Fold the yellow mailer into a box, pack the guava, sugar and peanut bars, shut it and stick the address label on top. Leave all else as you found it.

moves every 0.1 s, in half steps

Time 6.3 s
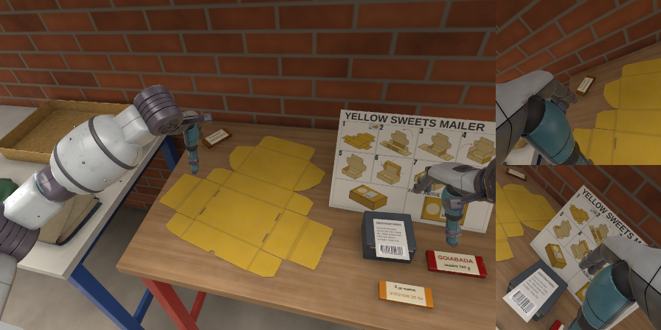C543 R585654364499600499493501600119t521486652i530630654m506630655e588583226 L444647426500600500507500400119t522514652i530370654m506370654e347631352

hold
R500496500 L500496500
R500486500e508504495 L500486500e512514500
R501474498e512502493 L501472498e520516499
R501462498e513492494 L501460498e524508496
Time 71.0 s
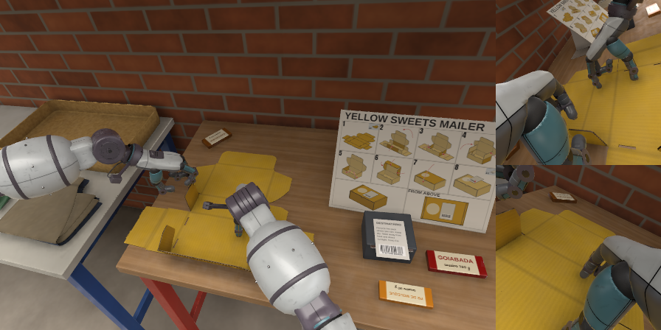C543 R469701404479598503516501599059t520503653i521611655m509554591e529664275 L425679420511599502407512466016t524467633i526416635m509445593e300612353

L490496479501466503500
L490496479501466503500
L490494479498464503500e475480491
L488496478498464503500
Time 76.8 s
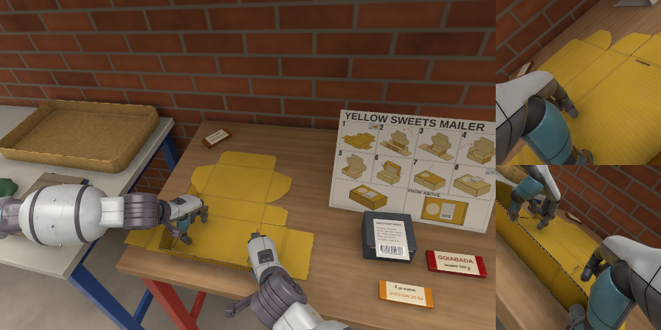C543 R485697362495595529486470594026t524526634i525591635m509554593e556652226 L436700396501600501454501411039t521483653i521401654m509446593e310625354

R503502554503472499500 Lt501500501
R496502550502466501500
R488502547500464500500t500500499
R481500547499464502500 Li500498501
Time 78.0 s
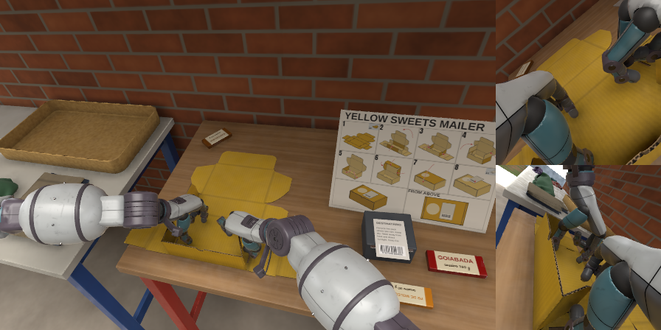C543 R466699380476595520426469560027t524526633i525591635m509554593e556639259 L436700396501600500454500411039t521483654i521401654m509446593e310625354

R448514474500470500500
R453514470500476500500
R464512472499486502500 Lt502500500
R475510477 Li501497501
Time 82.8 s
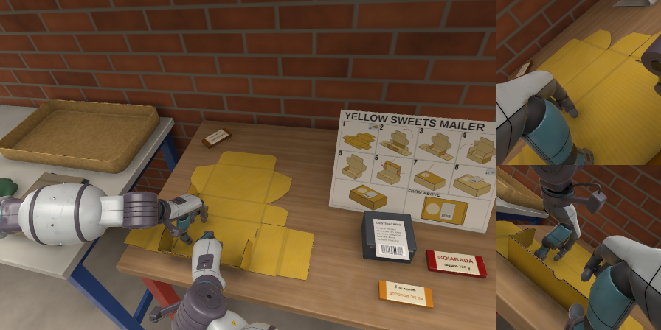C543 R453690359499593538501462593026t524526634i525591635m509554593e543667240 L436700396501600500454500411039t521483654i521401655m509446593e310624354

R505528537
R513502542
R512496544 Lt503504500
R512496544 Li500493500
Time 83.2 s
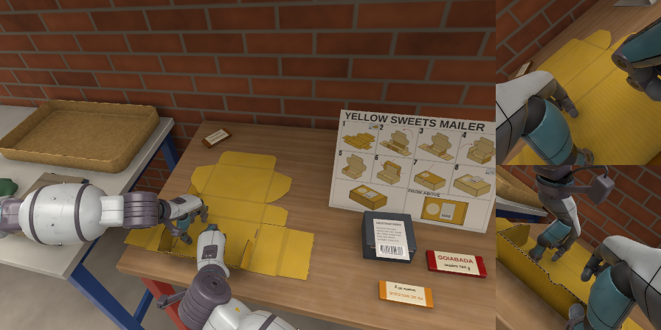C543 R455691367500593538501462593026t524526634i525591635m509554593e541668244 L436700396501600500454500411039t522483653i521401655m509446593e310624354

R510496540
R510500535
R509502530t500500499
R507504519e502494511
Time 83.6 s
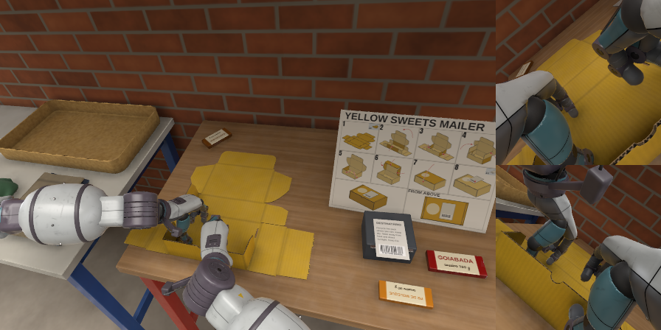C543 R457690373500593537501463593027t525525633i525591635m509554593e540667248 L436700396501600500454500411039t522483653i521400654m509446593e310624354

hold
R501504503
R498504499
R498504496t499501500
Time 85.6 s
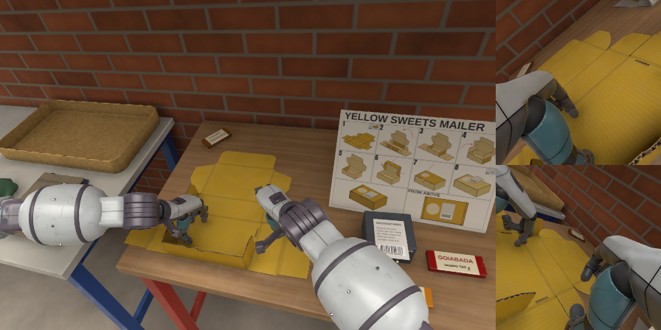C543 R494682390492596526462473589026t524526633i525591635m509554593e561634250 L436700396501600501454501411040t522483653i521401655m509446593e310625354

R568518587492472497500
R551532587491472499500
R538550584491472499500
R523574565492472497500
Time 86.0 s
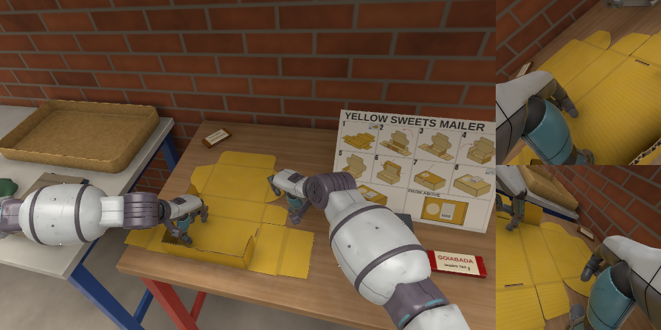C543 R503689406488598518445478581026t524526633i525591635m509554593e557632266 L436700396501600501454501411040t522483653i521401655m509446593e310625354

R512590541495472497500e455536559
R504582519497482498500
R502560508 Lt502504501
R502542504
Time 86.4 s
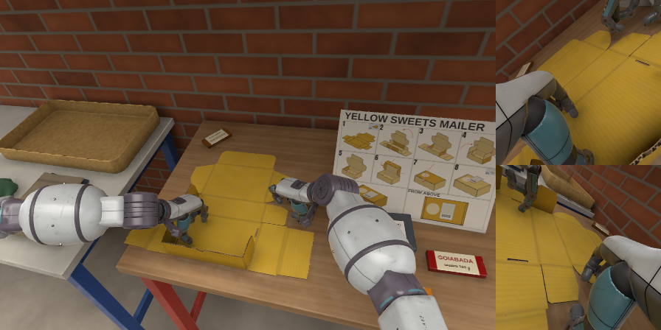C543 R504703409487598515436480574026t524526633i525591635m509554593e549638274 L436700396501600500454501411040t522483653i521401655m509446593e310625354

R501532503
R502520504 Li501494500
R501512503
hold
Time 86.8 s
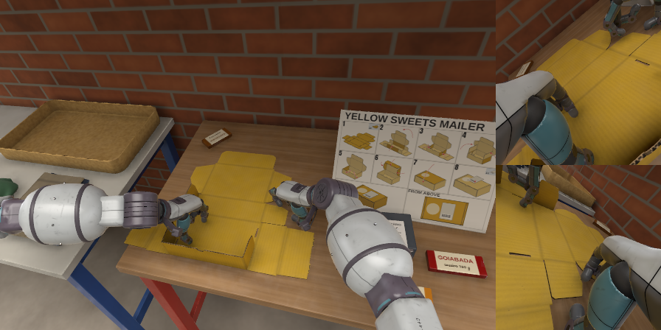C543 R504706409487598515436480575026t524526633i525591635m509554593e548640274 L436700396501600500454500411039t522483653i522400654m509446593e310625354

hold
R495508504 L499536497
R488508507t501499501 L499540497
R483508508
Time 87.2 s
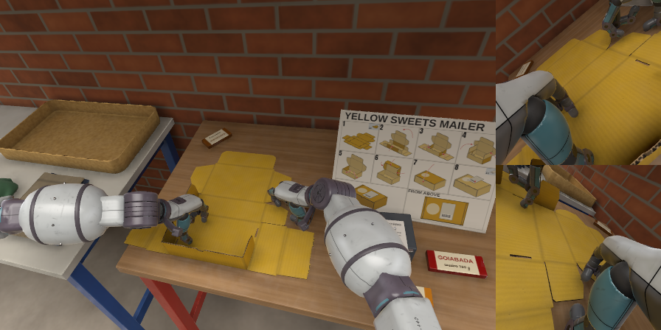C543 R503706409488598515436481575026t524526633i525591635m509554593e548640275 L436700396501600500454500411040t522483653i522400654m509446593e310625354

R483508508
R483508508
R485510509 Li500495501
R488510507
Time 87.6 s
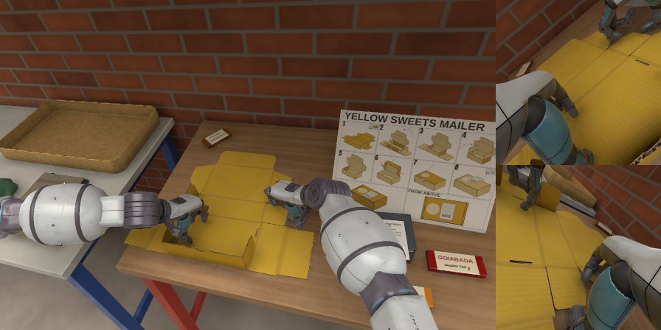C543 R500705410488598515436481575027t523525634i525591635m509554593e547640276 L436700396501600500454500411040t521483653i521401655m509446593e310625354

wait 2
R493510507t503501500 Li501495500
Lt503505500
Rt504501499
R493506507
R491500506502500504500t504502499
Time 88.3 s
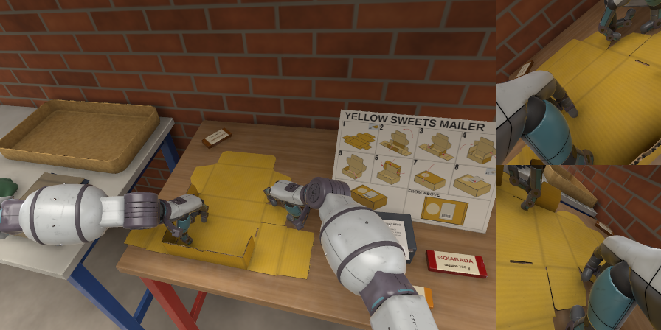C543 R500706410488598515436481574028t523524633i525591635m509554593e547640276 L436700396501600501454501411040t521484653i521401654m509446593e310625354

R491494506506500506500 Lt503504501
R492490505511500509500t504503499
R492488505513500513500 Lt503503501
R492488505513500513500t505503498e504512479 Li501495501
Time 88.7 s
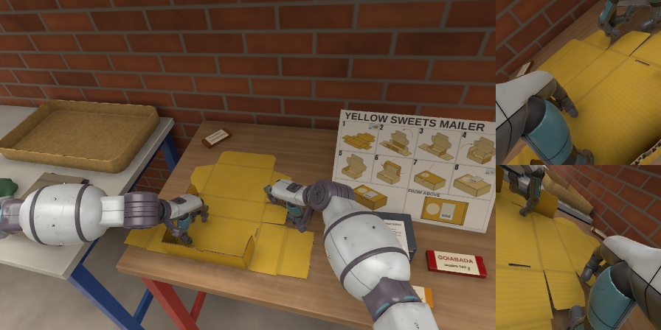C543 R500703410483596521437473572028t523524634i525591635m509554593e548642273 L436700396501600500454501411040t522484653i521401654m509446593e310625354

R492486505510502511500t505504498
R490484505509502508500 Lt503503501
R487484506
R484486506502500504500
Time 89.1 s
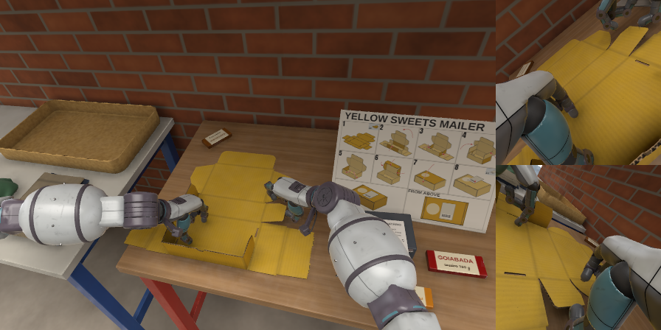C543 R500699410478594527438465571026t524526633i525591635m509554593e549643270 L436700396501600500454501411040t522483653i521401655m509446593e310625354

R483486508
R483490508
R483490508
R482490510t503502501
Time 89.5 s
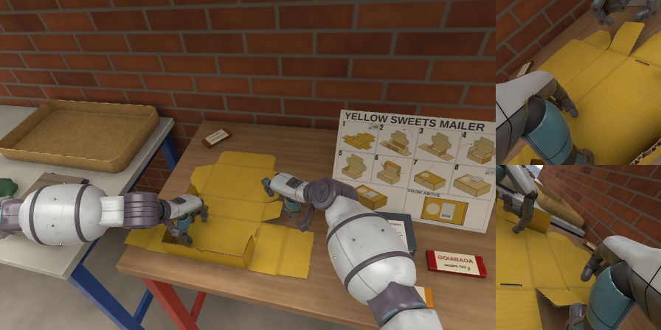C543 R497694410477594527438465570025t525527632i525591635m509554593e549642270 L436700396501600500454501411039t522483653i521401655m509446593e310625354

R476486511t503501501
R468482513t502501502
R462484514t502500502
R462488514
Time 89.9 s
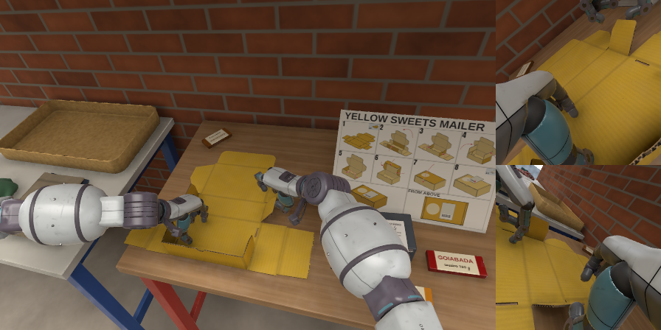C543 R493690412477593527438465570025t525527632i525591635m509554593e549640272 L436700396501600500454501411039t522483653i521401655m509446593e310625354

R460494514t501499502
R459498516e492496516
R456504517t500498502e492496516 Lt503503500i501496500
R461508516t500497502e490500515
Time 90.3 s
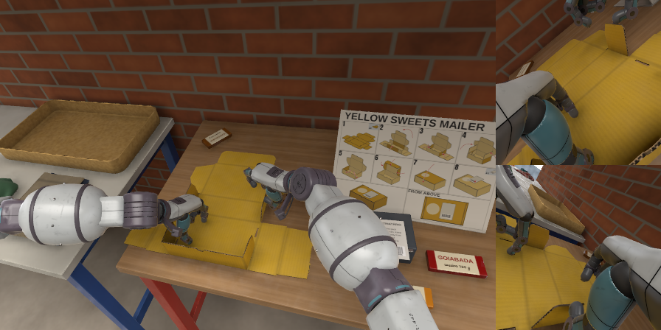C543 R484686414477594527439465571024t526528633i525591635m509554593e548638276 L436700396501600500454501411039t522483653i521400655m509446593e310625354

R474512511e492504509
Rt499496502
Rt499495502 L499540497
R502510504502500501500t498495502
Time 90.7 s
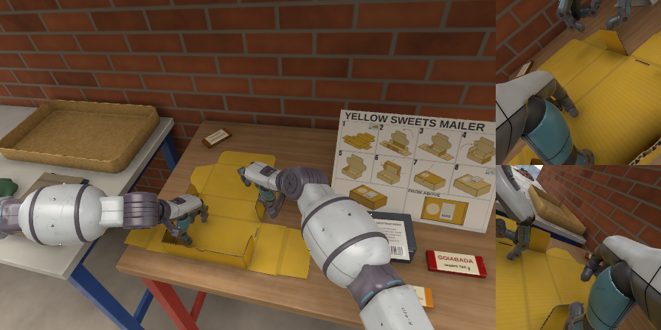C543 R481686415477594527439465571024t526528633i525591635m509554593e547638277 L436700396501600500454501411040t522483653i522400654m509446593e310625354

Rt498495502
Rt498495502
R501514506
R498514506500498500500t499499501i500498500
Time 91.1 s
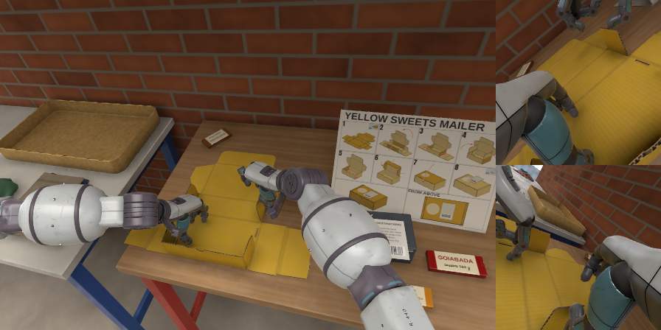C543 R481686415477593527439464571026t524526633i525591635m509554593e547638277 L435700396501600500454501411040t522483653i522400654m509446593e310625354

R490518505497488498500t500503500i501495500 Li500497500
R478520505493476496500t500503500 Lt502502501
R472520506493468493500t500503500i501495500
R472520506492466490500i500497500
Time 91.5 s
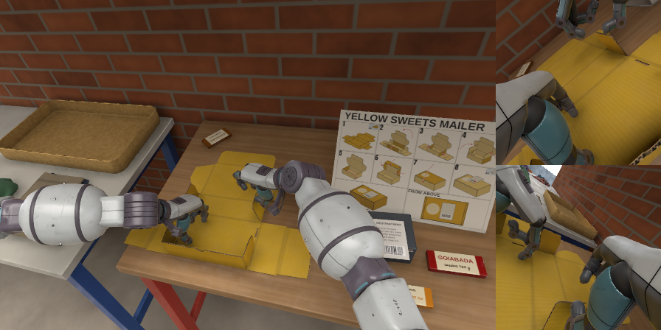C543 R477688414477595521428468562019t524530633i526585635m509554593e543639282 L436700396501600500454500411040t522483653i521400654m509446593e310625354

R472522506492468490500t500498501i500499500 Lt503502501
R472524506493468493500t500499500i500498499m500500498 Li501497501
R475530505494468491500t500500499m500500497
R478534505494468491500t500503499i500497499m500500496e461492549
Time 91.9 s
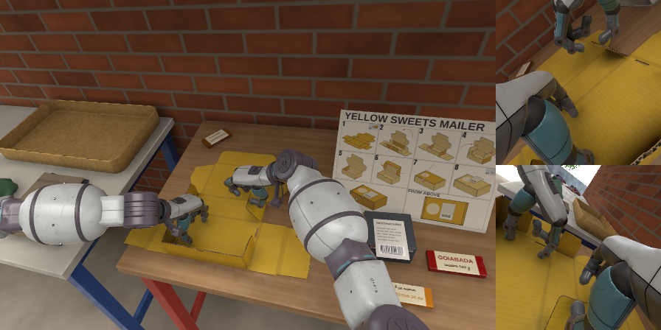C543 R472692414479597512414475545018t524530633i526583634m509554591e536640292 L436700396501600500454500411040t522483653i521401654m509446593e310625354

R479534503495468490500t500503500m500500497 Li500497501
R481536504494468491500i500498500m500500497
R485544505495478492500t500501501i500503501m500500504
R488548507m500500505 Lt503501501
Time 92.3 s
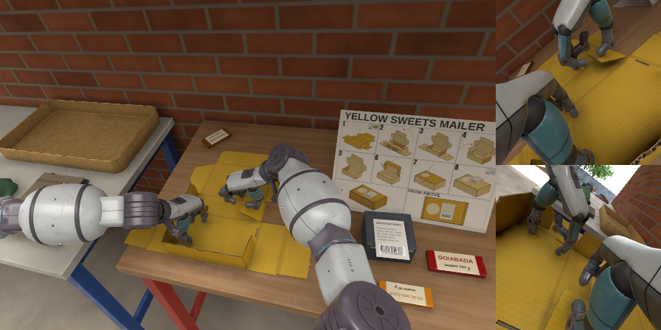C543 R468699414482598506405482526014t524533633i526581634m509554589e528639300 L436700396501600500454501411040t522483653i521401655m509446593e310625354

R493546507498498499500
R496538507t500499501
R498524506
R501520503
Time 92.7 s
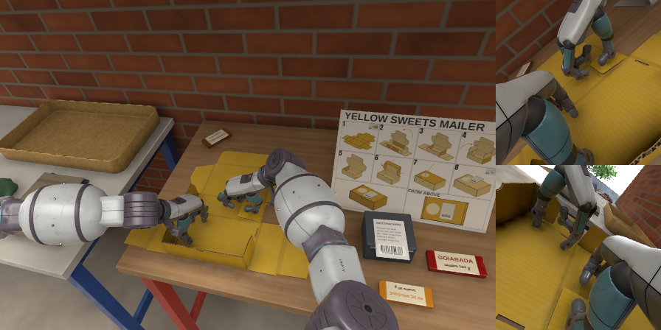C543 R467704414483598505405482526015t525534632i526584635m509554593e525641301 L436700396501600500454501411039t522483654i521401655m509446593e310625354

Rt499499502 Li501497500
R502516504t500500502i500499501
R515504503t500500501i500499500
R528490501t500504499i500495498m500500498 Lt503503500
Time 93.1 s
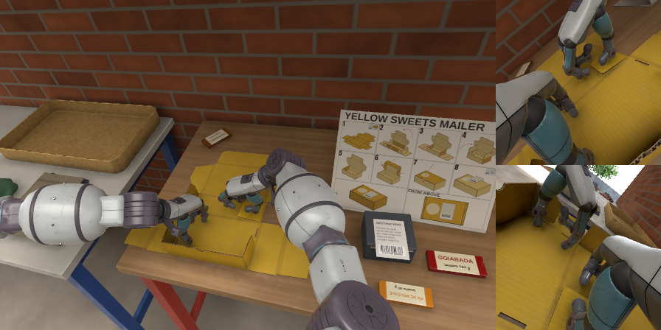C543 R468703414484599505405483526014t524535633i526583635m509554593e525641301 L436700396501600500454500411039t522483654i521400655m509446593e310625354

R535476501t501509497i501491496m500499496e524482492 Li501498501
R533466500t501510497i502490497
R531466501i501494498m500500496
R532472502t500504499i500496499m500500496 Li501497500
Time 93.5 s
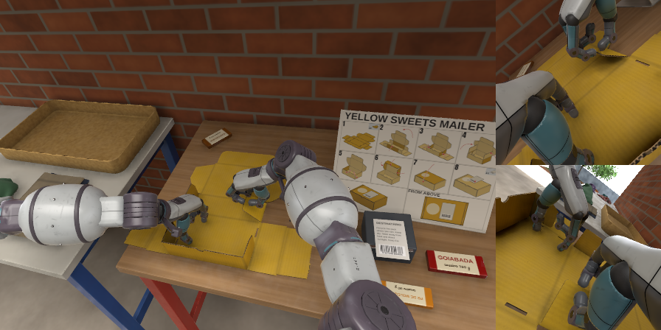C543 R474696413483598505405482526000t525545630i527574632m509554587e530637300 L436700396501600501454501411040t522483653i522401655m509446593e310625354

R534488506t500501500i500499500m500500496
R535500508t500503500i500497500m500500496
R534508510t500504500i501495500m500501497
R534510510t500505500i501494499
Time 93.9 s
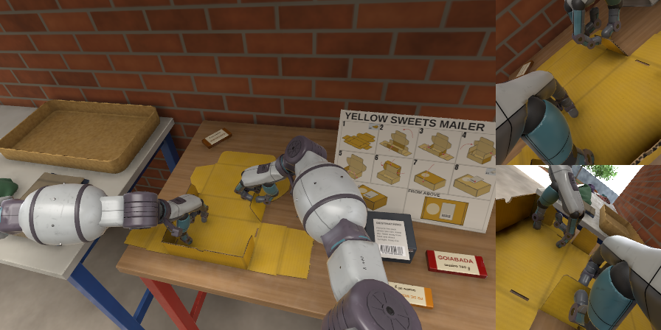C543 R481694414483598505405482526000t526547630i527572633m509554583e531636299 L436700396501600500454501411040t522483653i522401654m509446593e310625354

R536510511t500505499i501493498m500501500
R533510512t500506499i501492497
R524510511t500506498i501492497
R513510509t500508498i501492498 Li500498501
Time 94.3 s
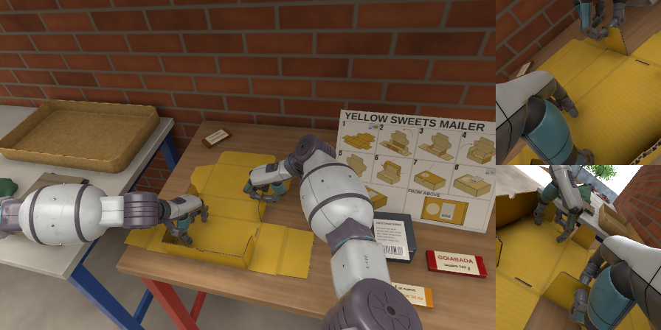C543 R486694414483598505405482526000t526548630i528569632m509555583e531635299 L436700396501600500454501411040t522483653i522400654m509446593e310625354

R509510508t500509497m500500499 Lt503501501
Rt500510497i502492497
R505512508t500511495i502490495
Rt500511495i502489495m500500499
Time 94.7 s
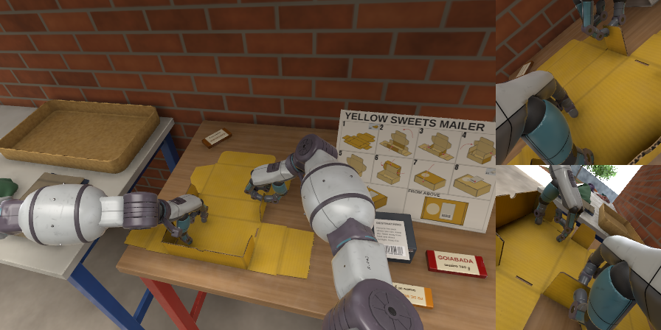C543 R487694414483598505405482526000t526549631i528569633m509555582e532635299 L436700396501600501454501411039t522483653i521400655m509446593e310625354

Li501498500
Rt500512494i502488494 Lt503502500
hold
Rt500513493i501488493m500501499 Li501499500
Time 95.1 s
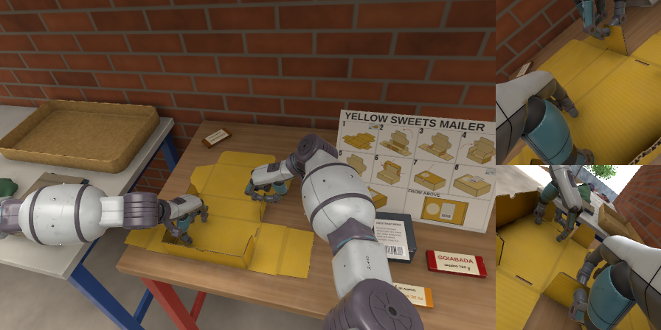C543 R487694414483598505405482526000t527549631i531568633m509555581e532635299 L436700396501600501454501411040t522483653i521400655m509446593e310625354

hold
Rt500514493i500487493m500500498
hold
hold
R497502498498498484500t501515492i503486492e513478499
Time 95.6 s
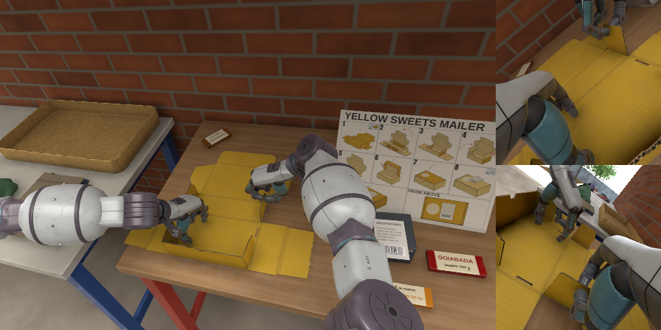C543 R487694414483598505405482526000t526549631i528568634m509555579e532635299 L436700396501600500454501411040t522483653i521400654m509446593e310625354

R491490487497498472500
R487482472501500472500t501516491i503485491m500501499
R486480460505500482500
R485486453509500489500 Lt502500501
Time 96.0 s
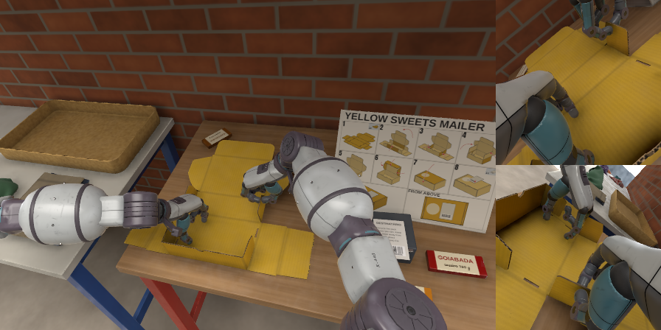C543 R486691409501600506403499526000t524550632i528568634m509556578e539629295 L436700396501600500454501411041t522484653i522401654m509446593e310625354

R480492449510498495500
R479500448503498499500t503516491i503483490e537500455 Lt503499501i499498500
R477510447492498505500e524500470 Li499498501
R477522452482500505500
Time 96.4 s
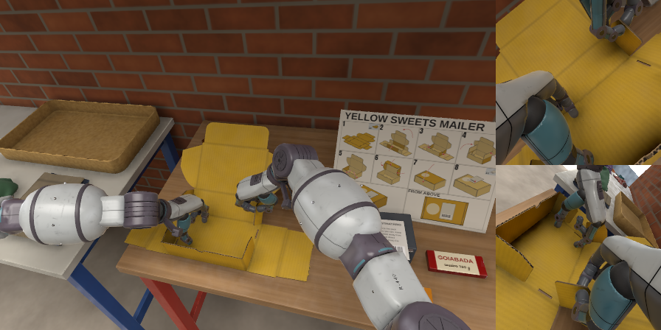C543 R482689398503599510403500526000t523550632i527569635m509556578e546629286 L436700396501600500454500411040t521484653i522401654m509446593e310625354

R477534454476498508500 Lt504499501
R479544458473498509500 Li500497501
R483550463473498509500 Lt504499501i500497500
R489544481
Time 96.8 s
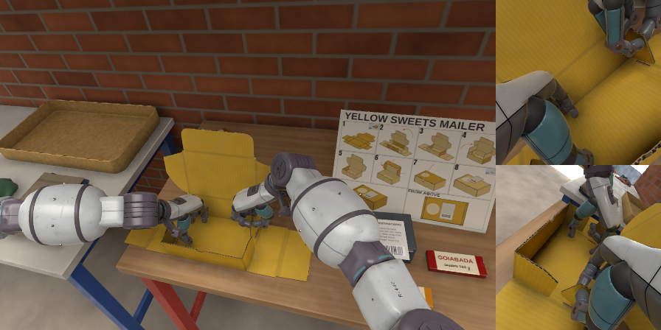C543 R479694388498600494403500526000t524550631i527569636m509556578e545632285 L436700395501600500453501411039t521483654i521401655m509446593e310625354

R493532496491498503500
R498524503
R498526503
R500526504
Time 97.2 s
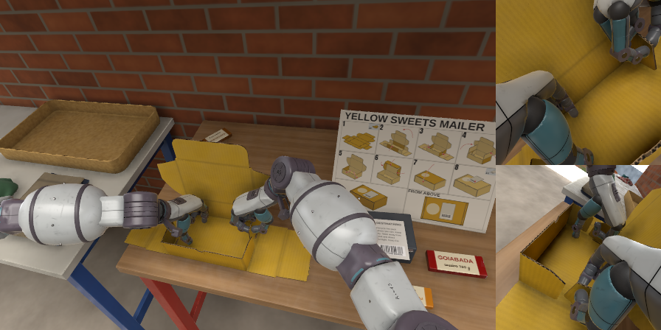C543 R478696387497600492403500526000t525549631i527569636m509557577e545633285 L436700395501600500454500411039t521482654i522400655m509446593e310625354

Li499499500
hold
Lt503501500
L497538501t504501500
L497524501
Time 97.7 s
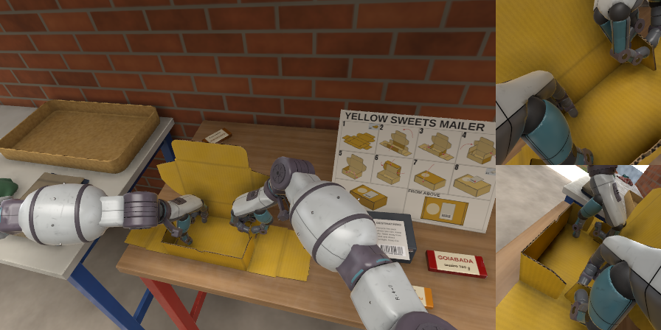C543 R478696387498600492403500526000t525549631i527569636m509557577e545633285 L436700395501600500453500412039t521482653i521400654m509446593e310625354

L497508501t504501500
L498490503t504502500i500501500
L500470504t502502500e497480505
L500436500t498501500e492462509
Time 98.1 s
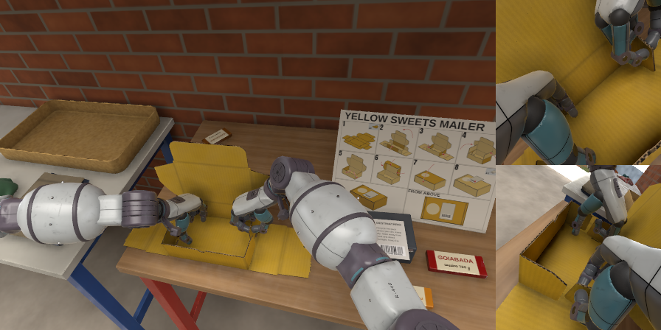C543 R478697387498600492403500526000t525549632i527568636m509557576e545633285 L435698395500600500454500411040t525483653i521400655m509446593e309623355

L498412492t497500500i500501500e489452510
L498398489t497500500e487450509
L492404490498500499500t498501500i500499500e481454504
L455434488493498488500i500499500e434468477
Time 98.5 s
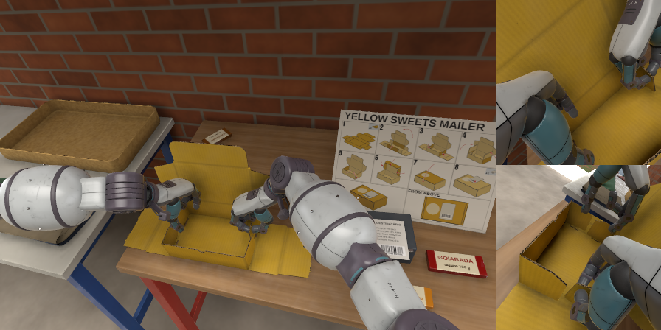C543 R478697387498600492403500526000t525549632i527568636m509557576e545633285 L434677393501600501454501411040t522484653i521400655m509446593e306614356

L413468487485496479500e387484443
L387488487482494472500e361490420
L384492487482494469500e363486409
L387492487485494469500e369480401
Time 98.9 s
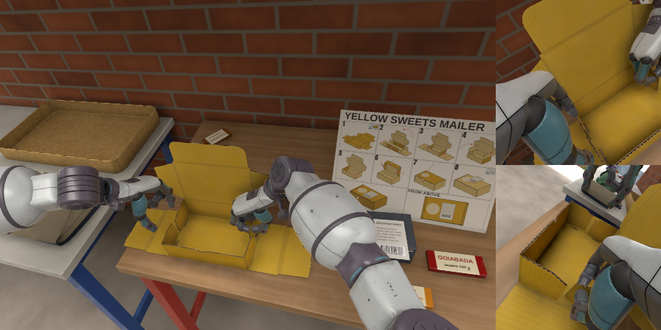C543 R478697387498600492403500525000t525549632i527568636m509557576e545633285 L418672390516599493457501410041t521484653i521400655m509446593e282611342

L389492488485494469500e379474396
L390502493483494468500e392474394
L391514503481494466500e409472401
L394536520481494466500
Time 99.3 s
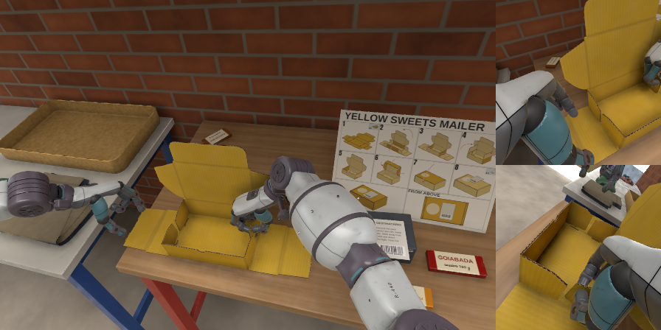C543 R478697387498600492403500526000t525549632i527568636m509557576e545633285 L397670387537592484461500408041t521484653i521400655m509446593e260605322

L405552534483494468500
L418558538485494471500
L430552535487494475500e480514465
L436552533490496479500
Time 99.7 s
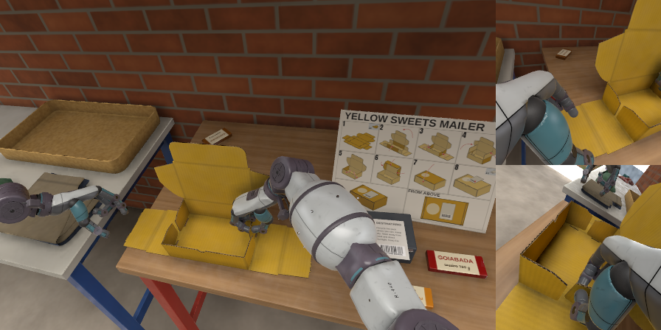C543 R478697387498600492403500526000t525549632i527568636m509557576e545633285 L378680393557578476464498407041t521484653i521400655m509446593e253605312

L446572525490496482500
L463586521494496484500
L484596511
L500588504
